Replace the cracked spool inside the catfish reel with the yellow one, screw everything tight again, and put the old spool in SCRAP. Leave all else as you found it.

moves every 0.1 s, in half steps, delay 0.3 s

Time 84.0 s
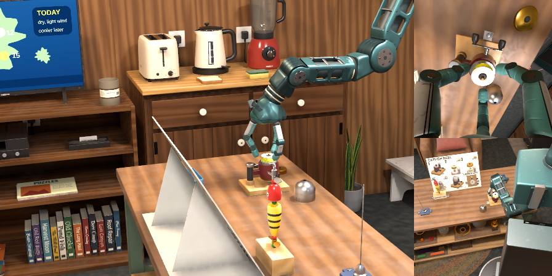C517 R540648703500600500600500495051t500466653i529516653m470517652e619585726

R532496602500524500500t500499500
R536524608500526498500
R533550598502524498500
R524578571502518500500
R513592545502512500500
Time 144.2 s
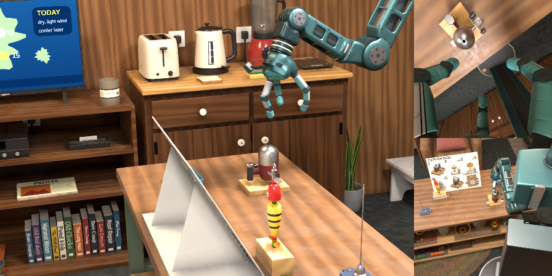C517 R551616706513599510578483560089t500447652i546526652m454526653e615584728

done
